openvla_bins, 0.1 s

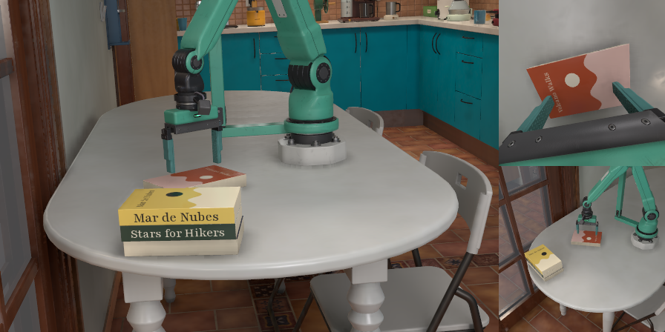R -120 -8 1576, 4 97 24, -80 18 -58, 110. Camera 420, -4 -97 -24

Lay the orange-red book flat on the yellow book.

128 132 129 128 128 128 254
